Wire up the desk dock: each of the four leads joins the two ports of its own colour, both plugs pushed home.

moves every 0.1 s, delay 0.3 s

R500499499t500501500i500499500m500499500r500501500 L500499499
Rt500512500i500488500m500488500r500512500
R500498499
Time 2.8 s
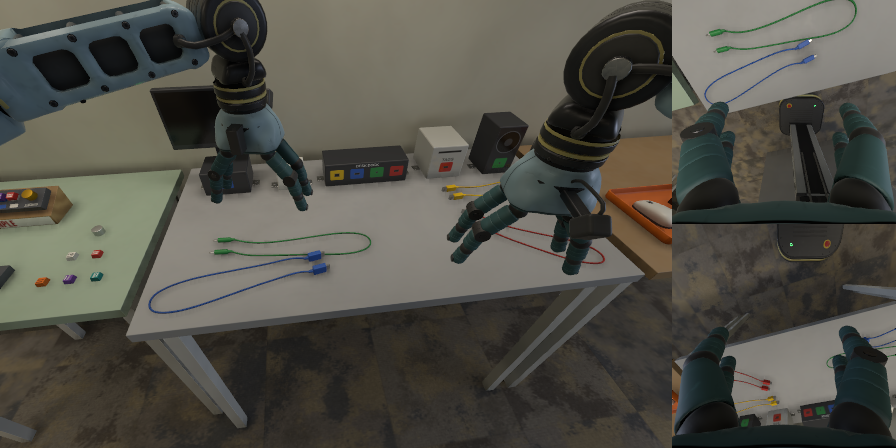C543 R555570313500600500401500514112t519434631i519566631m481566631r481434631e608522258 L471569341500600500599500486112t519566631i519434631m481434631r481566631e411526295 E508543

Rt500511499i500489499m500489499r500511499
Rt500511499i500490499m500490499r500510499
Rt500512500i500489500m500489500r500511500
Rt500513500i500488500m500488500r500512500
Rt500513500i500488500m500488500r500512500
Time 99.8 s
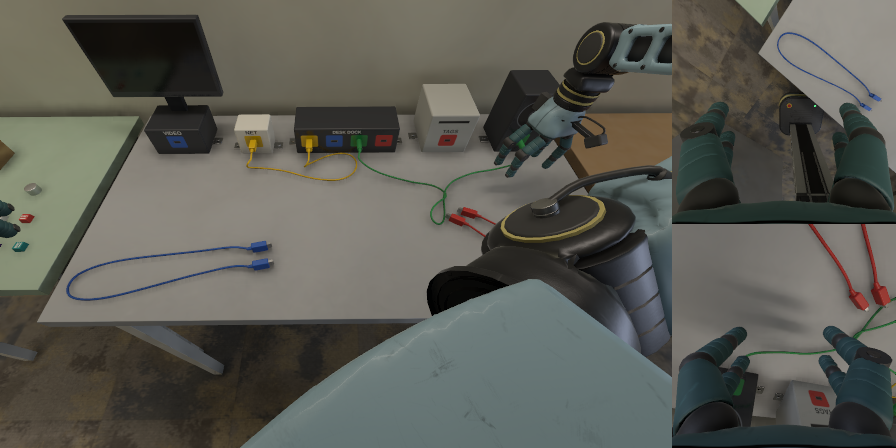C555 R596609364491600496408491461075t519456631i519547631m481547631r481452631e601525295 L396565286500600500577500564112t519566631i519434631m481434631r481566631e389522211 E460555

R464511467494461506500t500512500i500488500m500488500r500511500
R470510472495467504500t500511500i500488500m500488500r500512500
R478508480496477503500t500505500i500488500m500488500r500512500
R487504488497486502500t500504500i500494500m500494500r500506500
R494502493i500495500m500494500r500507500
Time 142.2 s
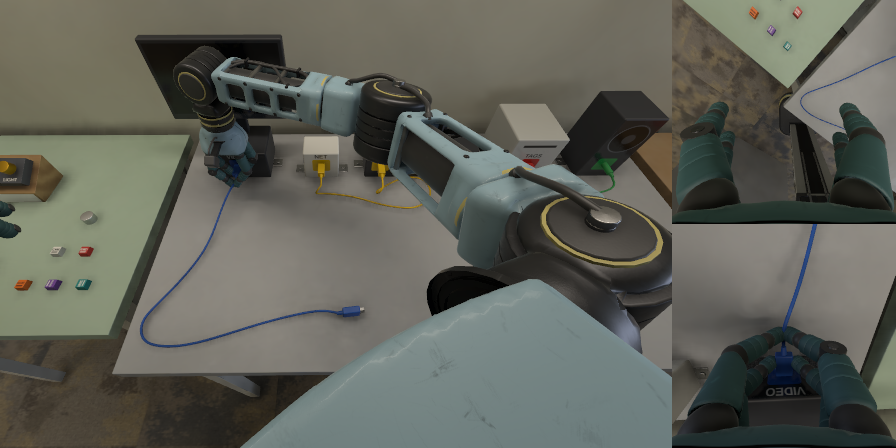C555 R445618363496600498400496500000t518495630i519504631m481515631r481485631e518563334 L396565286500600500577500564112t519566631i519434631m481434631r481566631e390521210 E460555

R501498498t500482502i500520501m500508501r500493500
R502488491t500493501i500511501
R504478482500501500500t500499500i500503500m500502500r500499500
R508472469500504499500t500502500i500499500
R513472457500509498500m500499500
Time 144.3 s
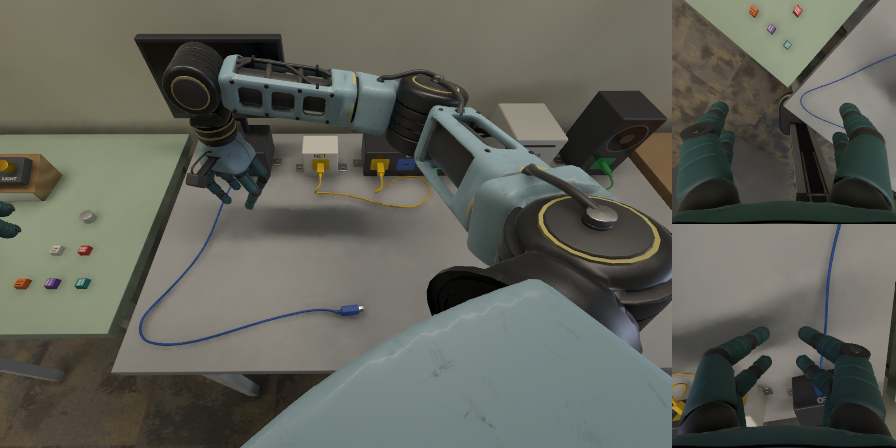C555 R455607342501600498404502527029t519478631i519523631m481522631r481478631e530563337 L396565286500600500577500564112t519566631i519434631m481434631r481566631e391521210 E460555

R486499506 B488495500
R484499507e482494496 B487494500
R482499507 B486494500
R482499508 B486494500
R482499508 B485493500
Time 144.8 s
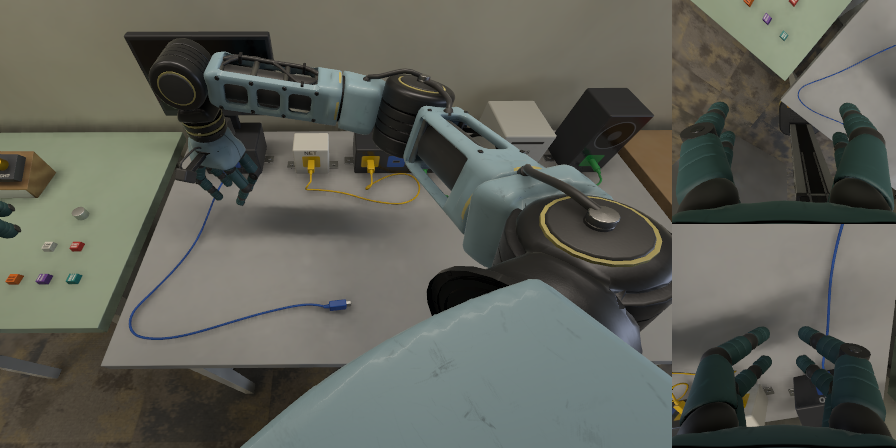C555 R450607344501600498404502527029t519478631i519523631m481522631r481478631e525562336 L396565286500600500577500564112t519566631i519434631m481434631r481566631e390521210 E460555

R482500508 B486493500
R483500508 B486494500
R483499508 B487495500
R484499507 B488495500
R486499506 B490495500
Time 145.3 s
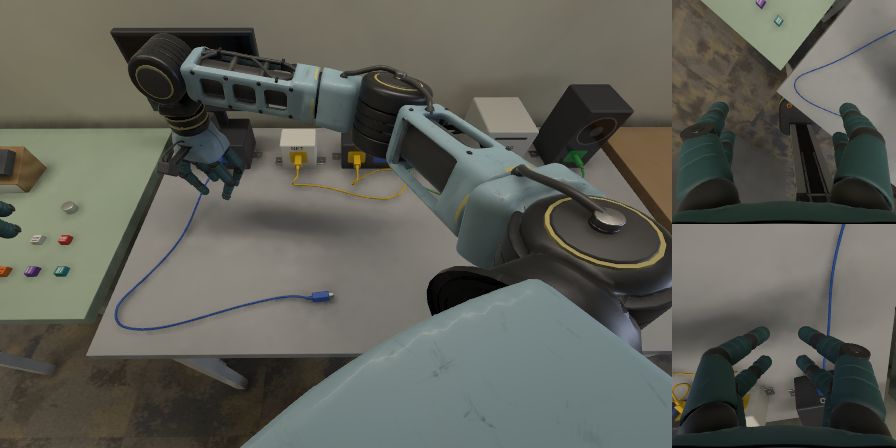C555 R443607347502600498404502527029t519478631i519523631m481522631r481478631e517560334 L396565286500600500577500564112t519566631i519434631m481434631r481566631e390521210 E460555

R488500505 B491496500
R490500505 B492496499
R492499504 B494497499
R494499502 B496498500
hold
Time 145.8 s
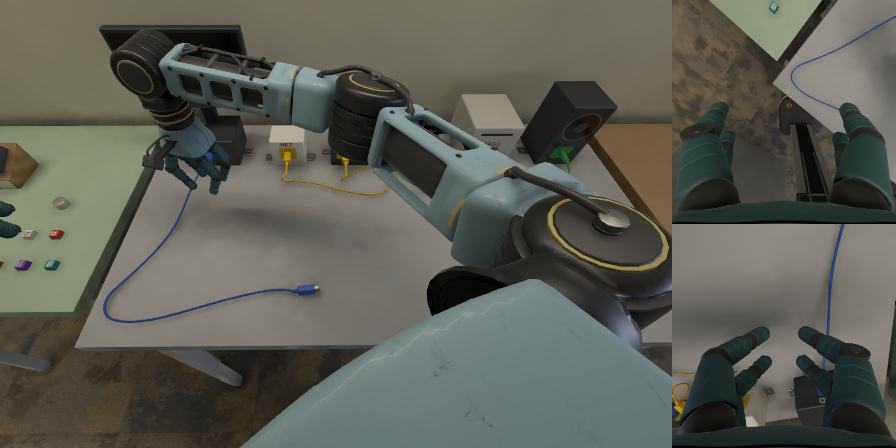C555 R436607351502600498404502527029t519478631i519523631m481522631r481478631e509558330 L396565286500600500577500564112t519566631i519434631m481434631r481566631e391521210 E460555

hold
hold
hold
hold
R519498480499514498500
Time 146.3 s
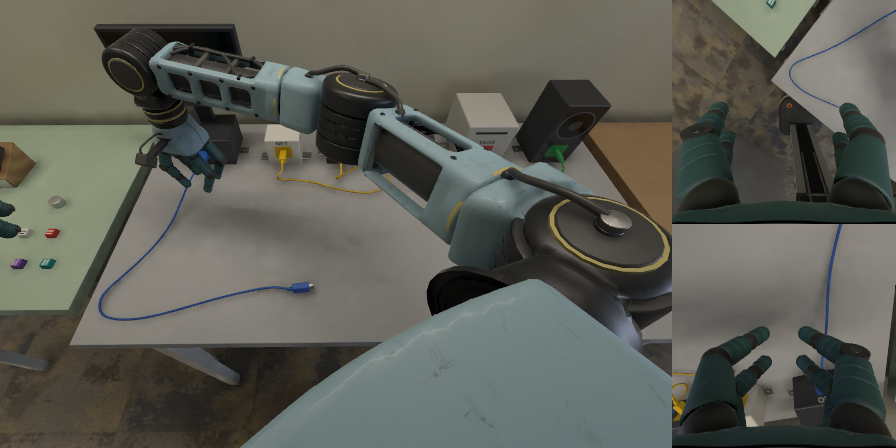C555 R434607352501600498404502527029t519478631i519523631m481522631r481478631e506558329 L396565286500600500577500564112t519566631i519434631m481434631r481566631e390521210 E460555

R537498462498527495500
R551498448497537493500
R557498443496542493500e549514517
R559501442495543493500e550507515
R559505442493543493500
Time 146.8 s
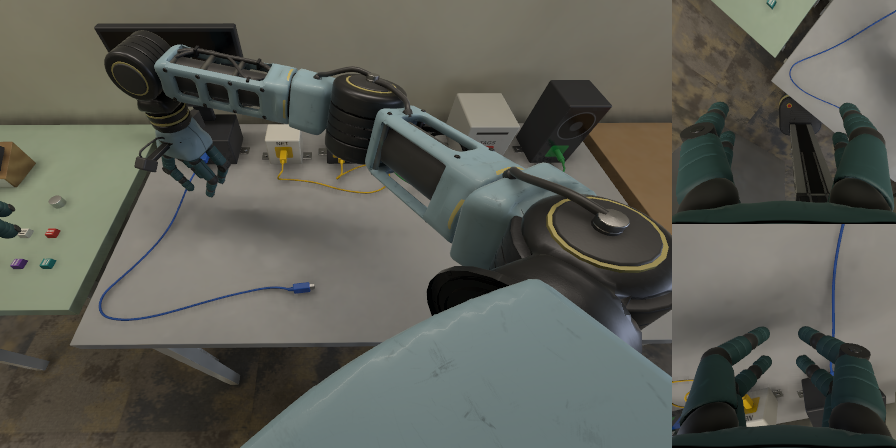C555 R440607345503600497410504543029t519478631i519523631m481522631r481478631e515561333 L396565286500600500577500564112t519566631i519434631m481434631r481566631e390521210 E460555

R558509442492542493500
R556511444491541494500
R553512447492538495500
R547512453492535496500
R536510463494527497500
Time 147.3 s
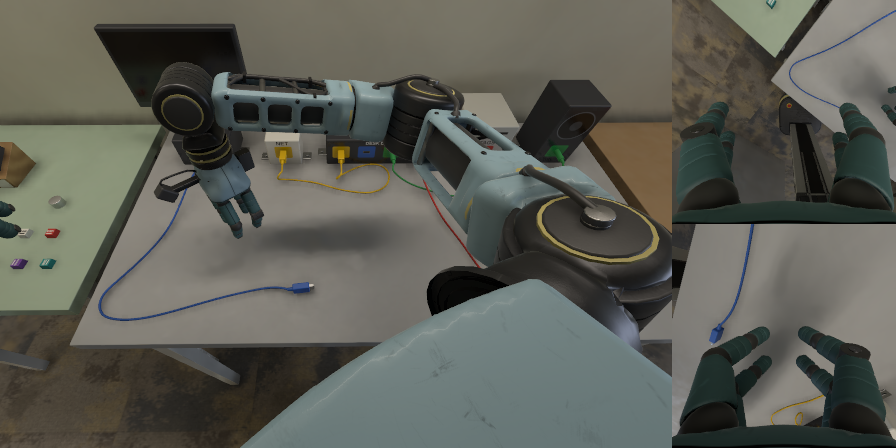C555 R459608325506599489443513581029t519478631i519523631m481522631r481478631e532565337 L396565286500600500577500564112t519566631i519434631m481434631r481566631e390522210 E460555

R525506475495518498500
R514503485497510498500
hold
hold
hold
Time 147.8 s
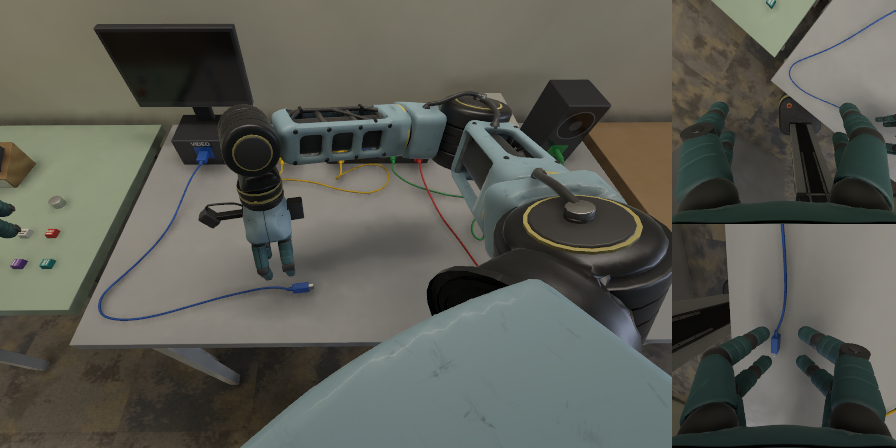C555 R476612308503598478483522596029t519478631i519523631m481522631r481478631e548569337 L396565286500600500577500564112t519566631i519434631m481434631r481566631e390522211 E460555

hold
R502512501494501500500t500505500i500496500m500496500r500505500
R503523502489502499500
R503528502489502499500i500496500
R502525501t500508497i500489496m500488496r500511496
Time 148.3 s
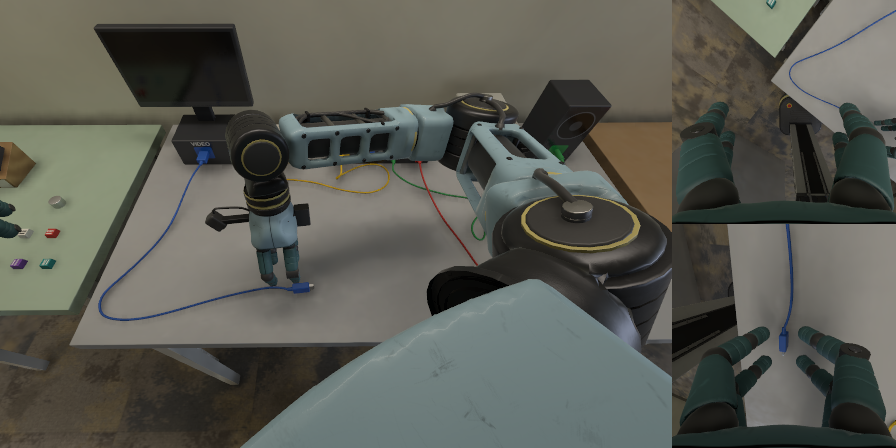C555 R478614306503597475488525596027t519479631i519522631m481521631r481479631e550570336 L396565286500600500577500564112t519566631i519434631m481434631r481566631e390522211 E460555

R501520498t500501500i500498500m500499500r500501500
R501515496t500498501i500501501
R501509493r500496502
R501504491e500498501
R502502489e499498501
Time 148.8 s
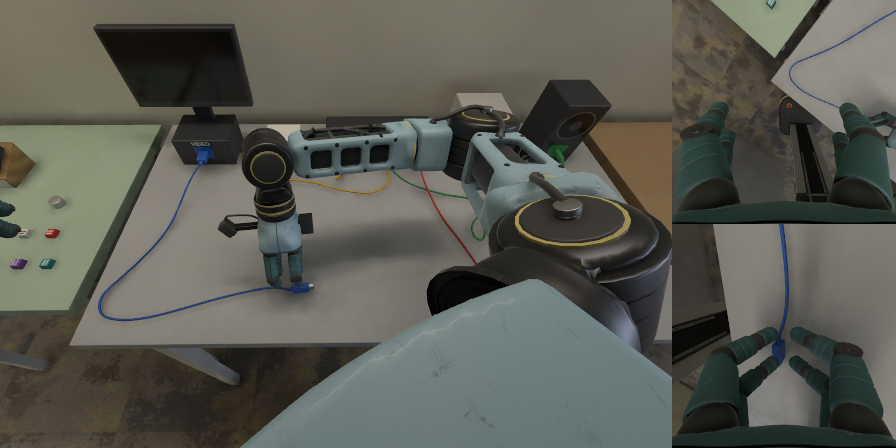C555 R478623306504594465490535593013t519485630i519515630m481514630r481486630e552573335 L396565286500600500577500564112t519566631i519434631m481434631r481566631e390521210 E460555

R502502488r500498501e499500500
R502503489
R502504489502500500500
R502504489508500501500r500501500
R502504489515500502500
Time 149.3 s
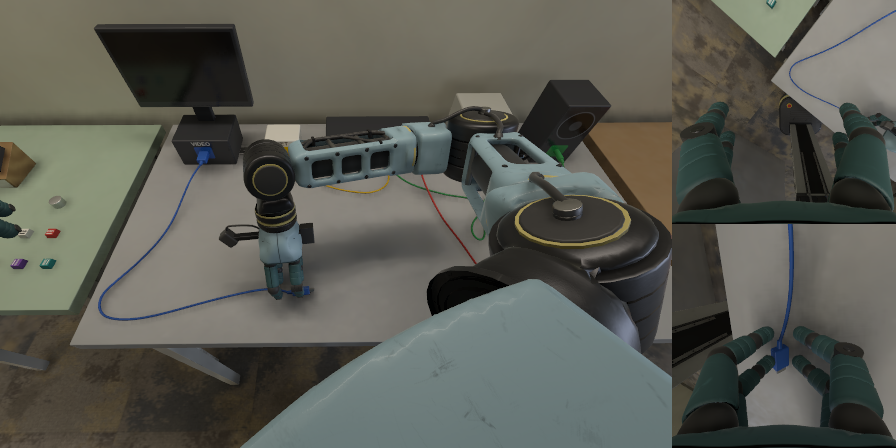C555 R479624303504594466490535593019t519482631i519517631m481517631r481481631e552573335 L396565286500600500577500564112t519566631i519434631m481434631r481566631e390522211 E460555

R501503490521500503500
R501502491523501503500
R501502491521500503500
R501502492517500502500
R501501494
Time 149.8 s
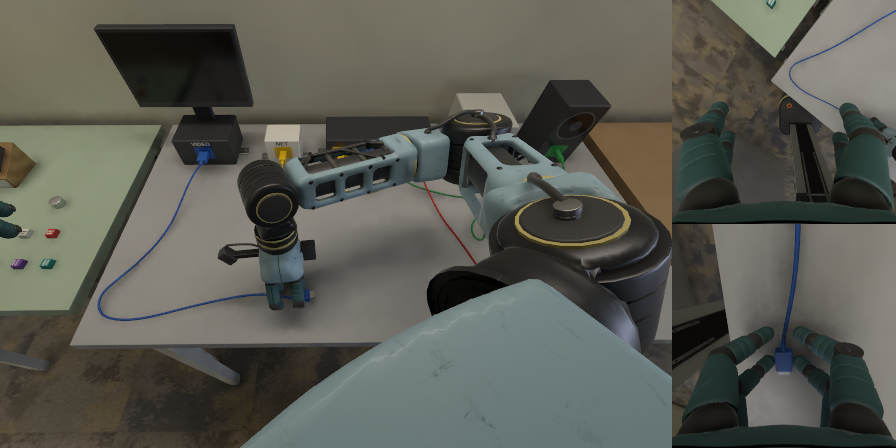C555 R479626299502599485490515598019t519482631i519517631m481517631r481481632e549575335 L396565286500600500577500564112t519566631i519434631m481434631r481566631e390522211 E460555

hold
hold
hold
Rr500501499
hold
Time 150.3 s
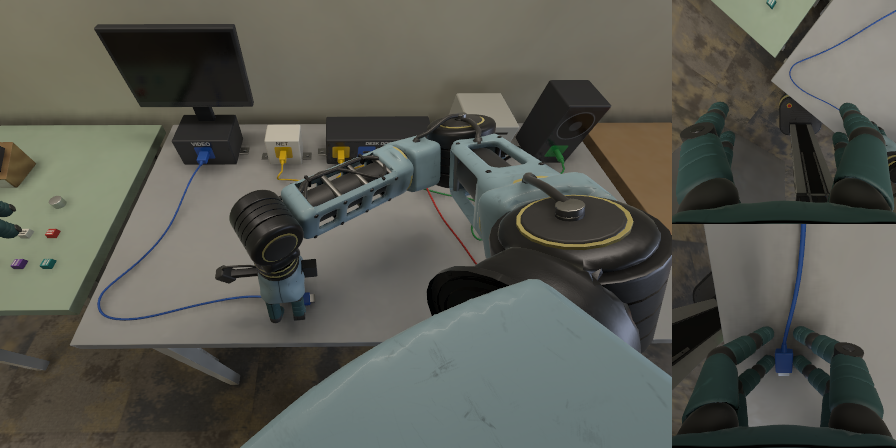C555 R479627297500600500489500599019t519482631i519517631m481518631r481482632e546576335 L396565286500600500577500564112t519566631i519434631m481434631r481566631e390522211 E460555

Rt500506500i500495500m500495500r500506500
R500501499m500499500r500505500
R500502499t500506500i500495500r500499500
R500503499t500506499i500495500r500499499
Rt500506500i500495500
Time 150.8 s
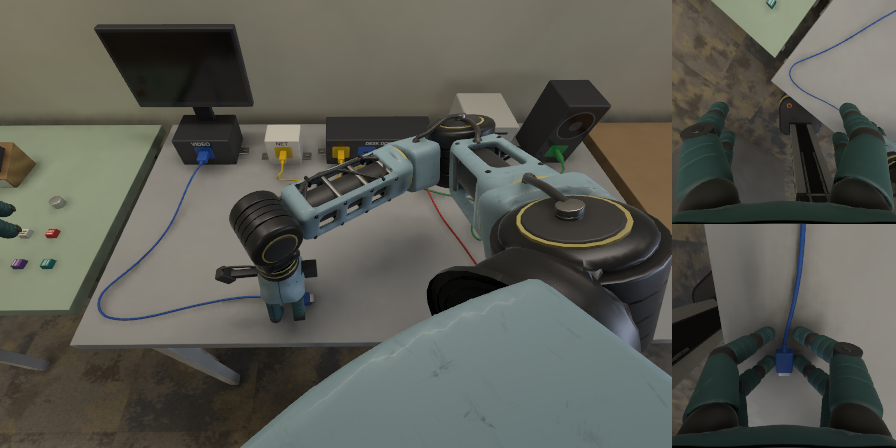C555 R479627297500600500489500599012t519486632i519514631m481517632r481483632e546576335 L396565286500600500577500564112t519566631i519434631m481434631r481566631e390522211 E460555

Rt500505500i500495500
Rt500505500i500495500
Rt500506500i500494500
R501503500t500506499
Rt500503499i500496499m500498500r500501500
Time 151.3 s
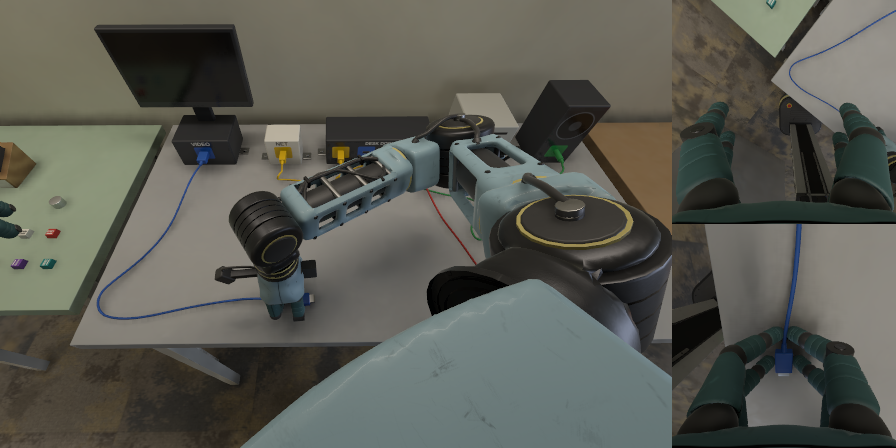C555 R479627297500600500489500599001t518493632i519510631m481518631r481482631e545576335 L396565286500600500577500564112t519566631i519434631m481434631r481566631e390522211 E460555

Rt500518490i500474485m500475489r500524489
Rt500531478i500457465m500457471r500543472
R501502500t500538467i500450446m500450453r500550454
R501498499i500452448r500549455
R501492499t500536469i500453449
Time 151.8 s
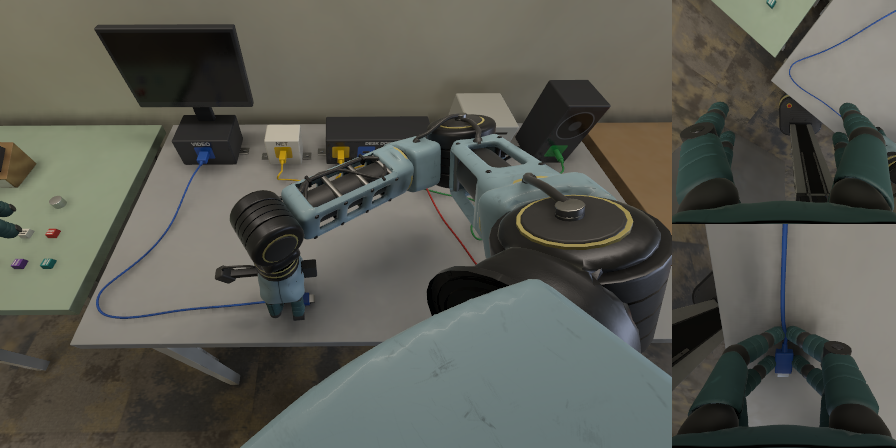C555 R479627298499600500489500599000t518495632i519509632m481516631r481484630e546576335 L396565286500600500577500564112t519566631i519434631m481434631r481566631e390522211 E460555

R501483499
R501476499
R501473499
R501475499
R500482499
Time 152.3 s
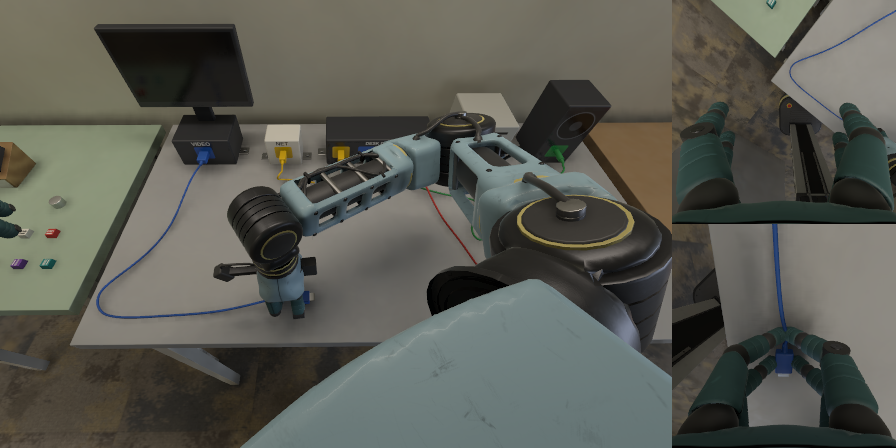C555 R479623297500600500490500599000t518497630i519506630m481515631r481485630e545574335 L396565286500600500577500564112t519566631i519434631m481434631r481566631e390522211 E460555

R501490499
hold
hold
hold
hold
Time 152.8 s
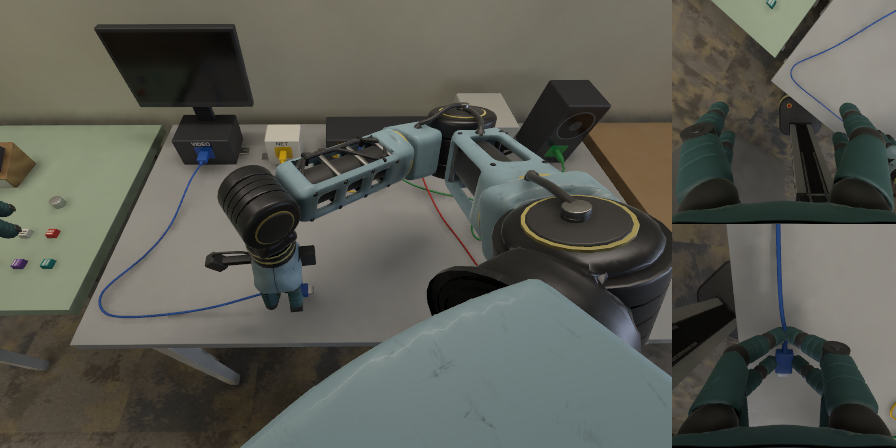C555 R479617297500600500489500599000t518497630i519506631m481515631r481485630e544572336 L396565286500600500577500564112t519566631i519434631m481434631r481566631e390522211 E460555

R512490521501487500500
R524481543501473500500
R534477561501462500500
R538479569500458500500
R540485572500456500500t500535470
R540491573501455500500
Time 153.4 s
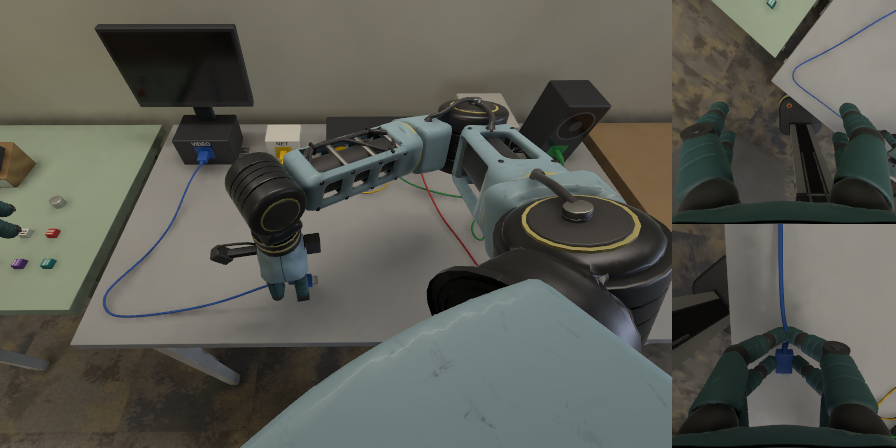C555 R482614303500600500478500598000t518497630i519506631m481515631r481485630e550569337 L396565286500600500577500564112t519566631i519434631m481434631r481566631e390522211 E460555

R540497572501454500500
R540501571501454500500
R538505568501457500500
R536510564502460500500
R533515558502463500500
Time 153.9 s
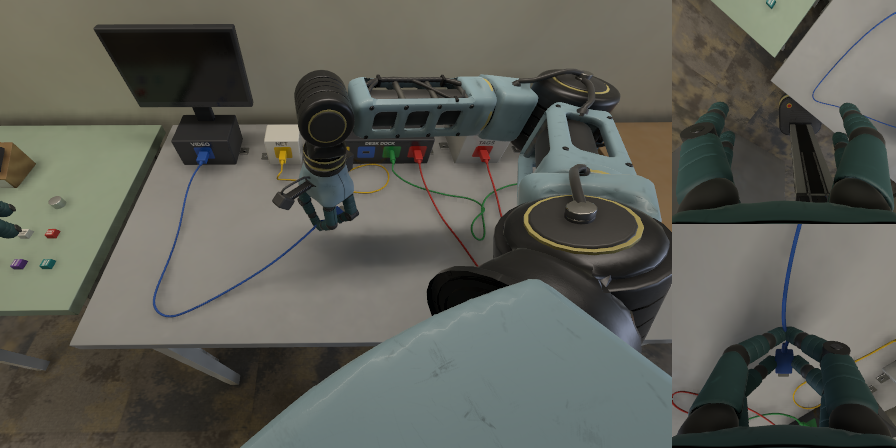C555 R498609334499600500423500564000t518497630i519506631m481515631r481485630e577557330 L396565286500600500577500564112t519566631i519434631m481434631r481566631e390522211 E460555

R529518552502467500500
R526519545501471500500
R522519538501475500500
R516515527501481500500
R510511517501488499500
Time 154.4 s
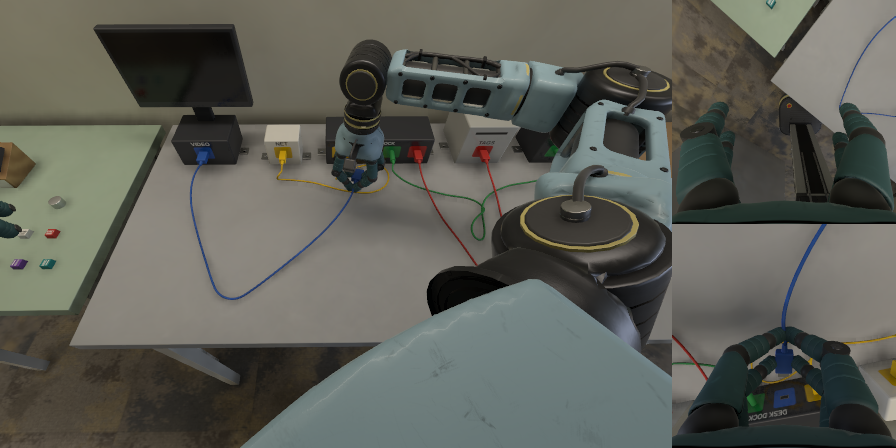C555 R511613356498600500402499521000t518497630i519506631m481515631r481485630e582555326 L396565286500600500577500564112t519566631i519434631m481434631r481566631e390522210 E460555

R505506508501493499500
hold
hold
hold
hold
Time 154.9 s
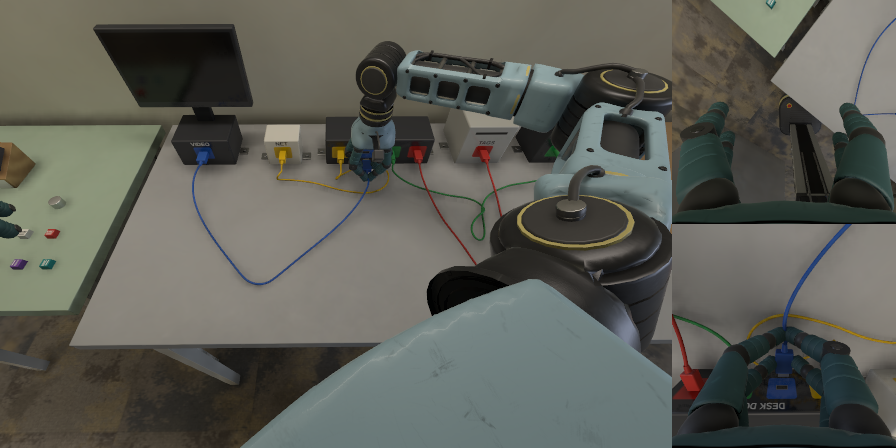C555 R517618368499600500400499496000t518497630i519506631m481515631r481485630e582555326 L396565286500600500577500564112t519566631i519434631m481434631r481566631e390522210 E460555

hold
hold
R499499499
R499499498
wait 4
R501499505500500501500
R502499511
R502499514
R501499512
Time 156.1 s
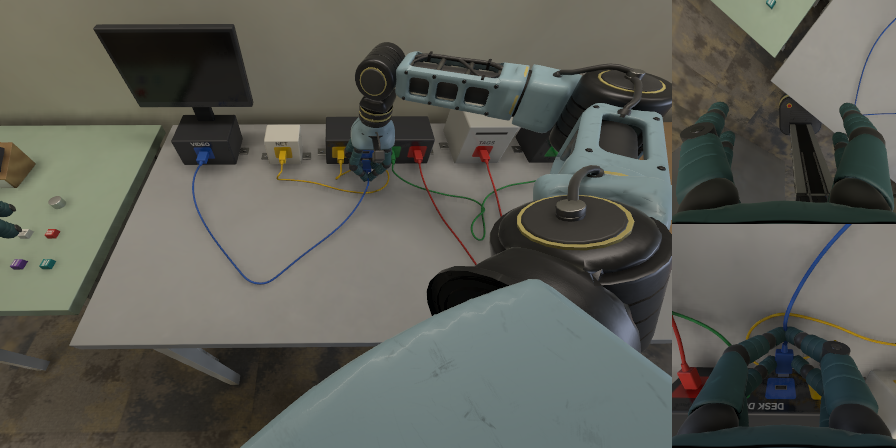C555 R517619368499600500400499495000t518497630i519506630m481515631r481485630e582555327 L396565286500600500577500564112t519566631i519434631m481434631r481566631e390522210 E460555

R500499508
R500499506
R500499505
R500499505
R500499505
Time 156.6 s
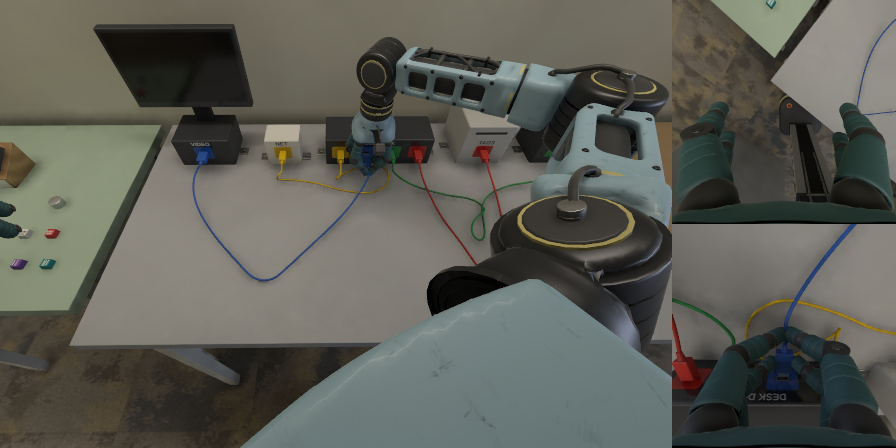C555 R517618372498600500400498495000t518497630i519506631m481515631r481485630e580556327 L396565286500600500577500564112t519566631i519434631m481434631r481566631e390522210 E460555

R500499507
R500499508
R500499510e494500504
R500499511e494499504
R500499511
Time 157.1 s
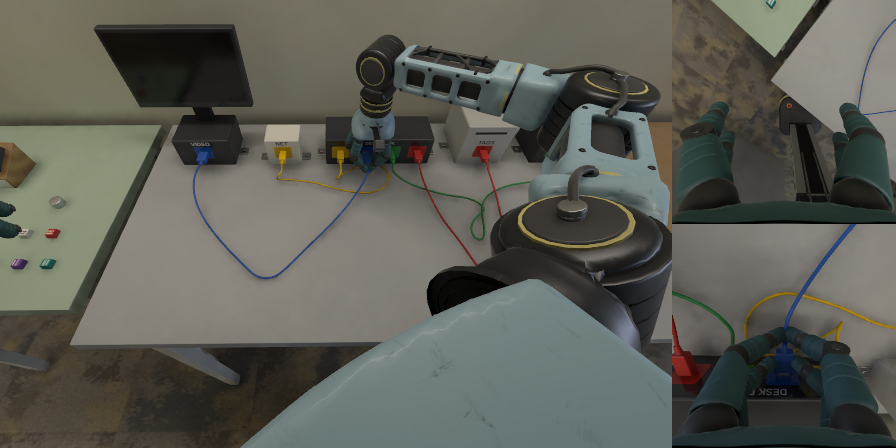C555 R517619375498600500400498495000t518497630i519506630m481515631r481485630e579557329 L396565286500600500577500564112t519566631i519434631m481434631r481566631e390522211 E460555

R500499509
R500499508
hold
hold
R500499504
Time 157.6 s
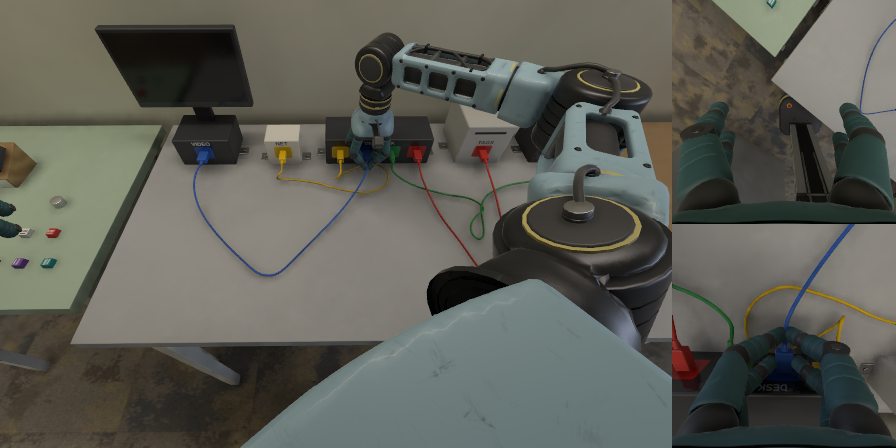C555 R517619377499600499400498495000t518497630i519506630m481515631r481485630e577557330 L396565287500600500577500564112t519566631i519434631m481434631r481566631e390522212 E460555

R500499501
R500499498
R500499497
R500499497
hold
hold
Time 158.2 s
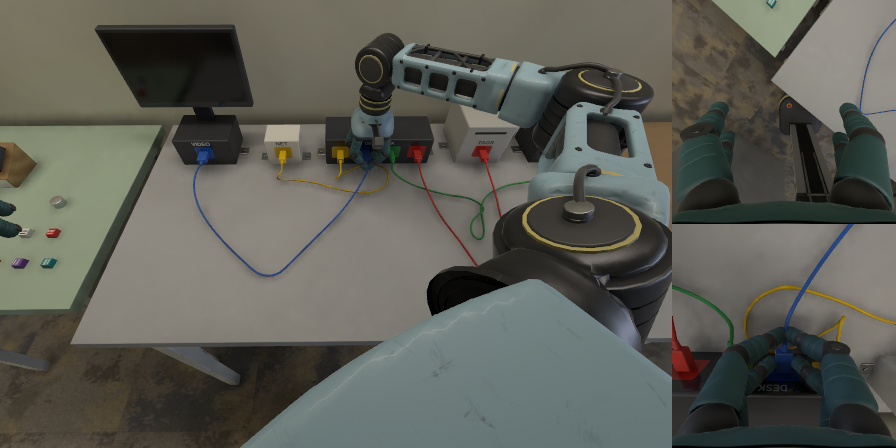C555 R517619376498600500400498495000t518497630i519506630m481515631r481485630e578557329 L396565286500600500577500564112t519566631i519434631m481434631r481566631e390522211 E460555

hold
hold
hold
R500499497
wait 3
Rt500529477i500457459m500454463r500545464
R500498498t500502497i500483489m500481491r500518492
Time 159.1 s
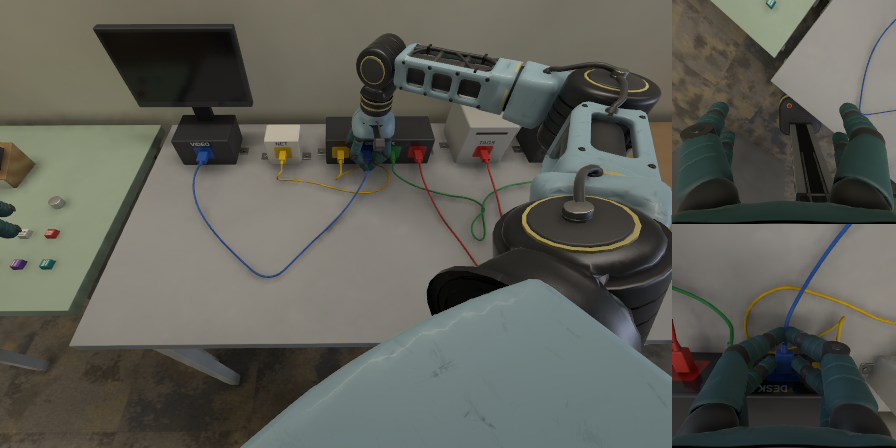C555 R518619375498600500400498495000t518497630i519506630m481515631r481485630e579556328 L396565286500600500577500564112t519566631i519434631m481434631r481566631e390522210 E460555

Rt500464504i500528504m500526503r500474503
Rt500449502i500552501m500543500r500457501
R500499499t500451499i500560498m500549498r500452498
R500498498t500474496i500536496m500528497r500473497
R499488492i500513497
R501476483t501493498i500500499m500518496r500486497
R505467470t501492498i500498500m500520495r500485496
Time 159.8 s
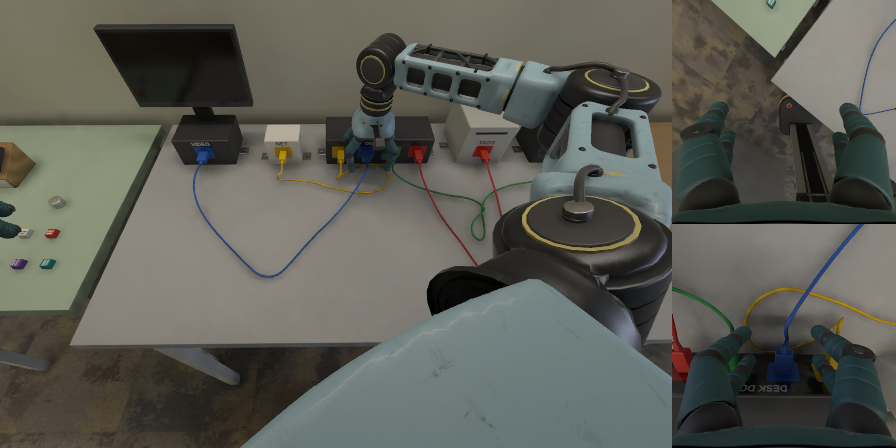C555 R518618376498600500400498495079t518451633i519546634m481545633r481453633e579556329 L396565286500600500577500564112t519566631i519434631m481434631r481566631e390522210 E460555

R512465461t501496499m500521494r500486496
R528470459499501500500t500500501m500505498r500497499
R545476461t500502501m500497501r500503501
R562482466499502499500m500494502
R573486470e543470441
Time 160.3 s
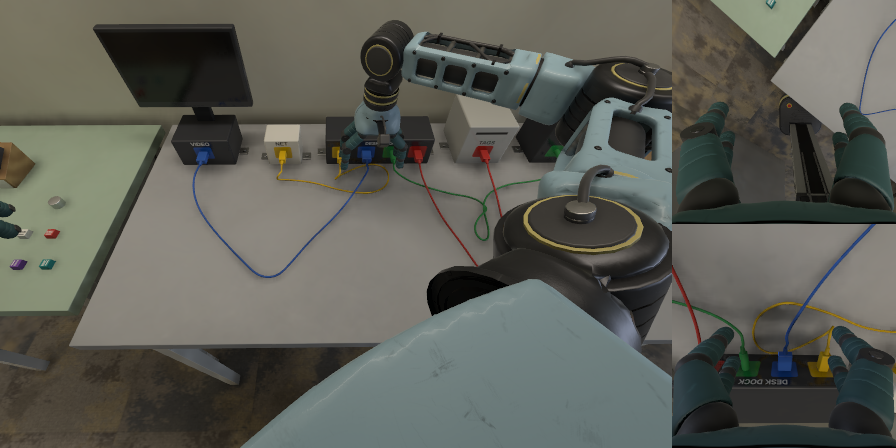C555 R520609367498600501400498495102t519440630i519558631m481564629r481438630e587551323 L396565286500600500577500564112t519566631i519434631m481434631r481566631e390522210 E460555

R579490475499502499500
R580493480
R582496487499502499500
R583498494
R580500499500502499500
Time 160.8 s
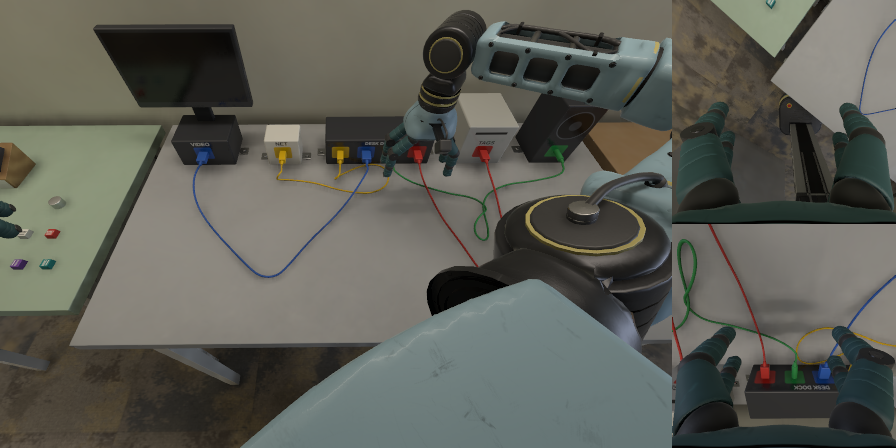C555 R542603356498600501400498497100t519442631i519558631m481559631r481441631e601541305 L396565286500600500577500564112t519566631i519434631m481434631r481566631e390522211 E460555

R573501501
R556501501
R538500501500501498500
R521500500
hold
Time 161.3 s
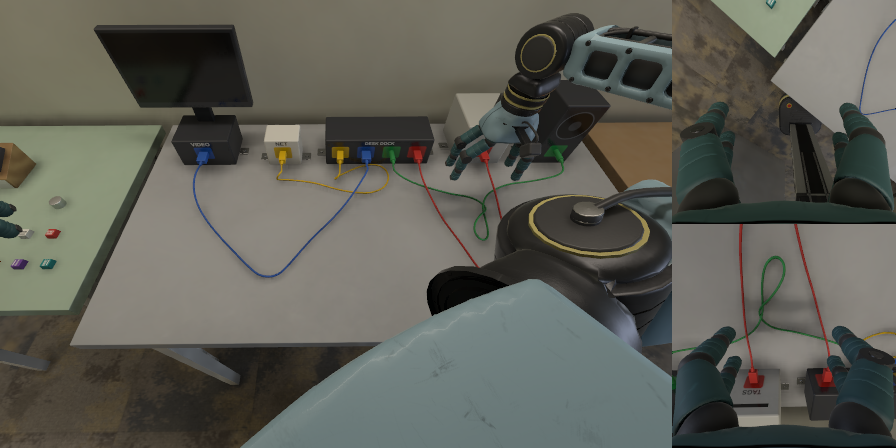C555 R576603354498600500400498499100t519442631i519558631m481559631r481441631e607534284 L396565286500600500577500564112t519566631i519434631m481434631r481566631e389522211 E460555

hold
hold
hold
hold
hold
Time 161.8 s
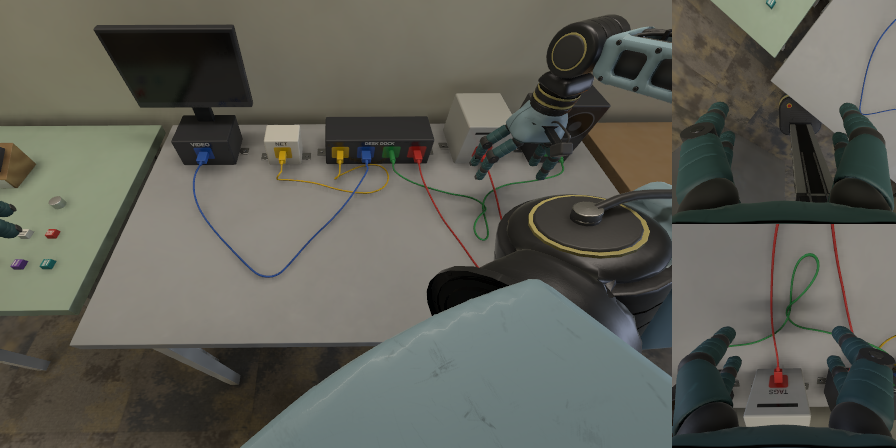C555 R583603354500600500400500500100t519442631i519558631m481559631r481441631e607534283 L396565286500600500577500564112t519566631i519434631m481434631r481566631e389522211 E460555

hold
hold
R500499500
hold
hold
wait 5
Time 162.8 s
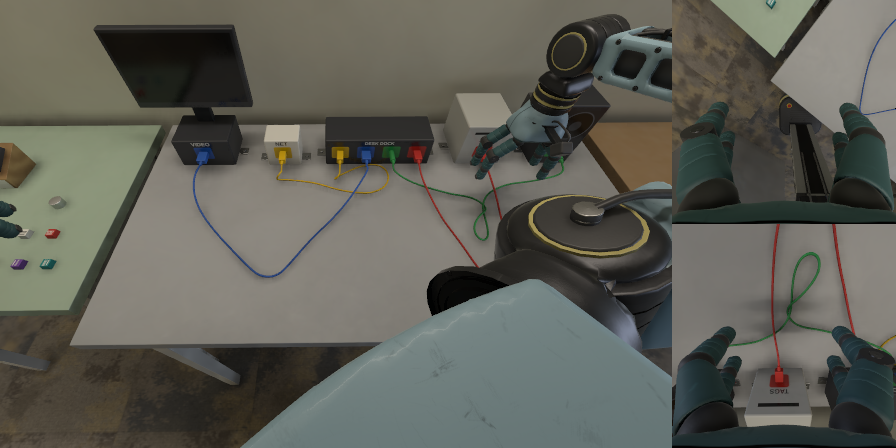C555 R583603355500600500400500500100t519442631i519558631m481559631r481441631e607534283 L396565286500600500577500564112t519566631i519434631m481434631r481566631e389522211 E460555

hold
hold
hold
hold
hold
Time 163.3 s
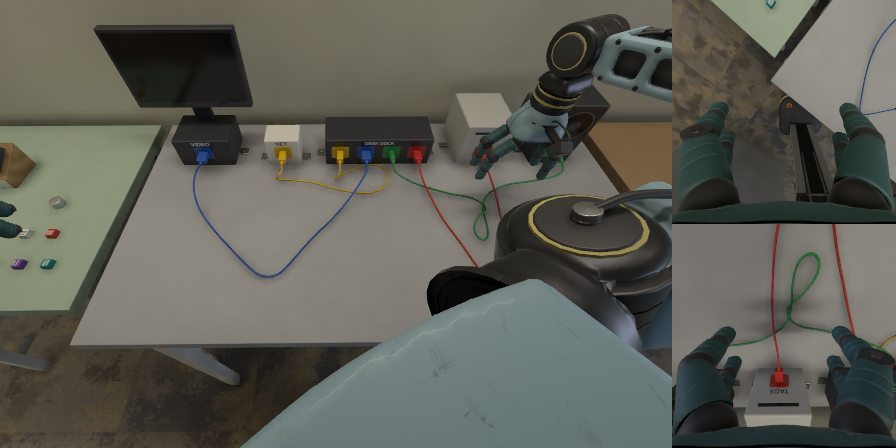C555 R583603355500600500400500500100t519442631i519558631m481559631r481441631e607534283 L396565286500600500577500564112t519566631i519434631m481434631r481566631e389522211 E460555

done
